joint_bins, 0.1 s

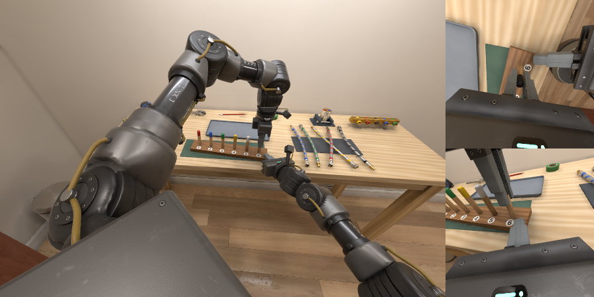R joints 60 -21 -80 49 -10 -14 -122, 593 354 33, 45 83 -33, 88 -47 0, 0. L joints 113 35 -131 76 -68 25 -99, 600 402 75, 0 0 -100, -74 -67 0, 13. Torso joints 650. Camera 103 64 535, 49 58 -65, 76 -64 0

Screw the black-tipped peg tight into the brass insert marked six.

128 128 128 129 128 128 128 0 129 127 125 130 131 129 88 19 128
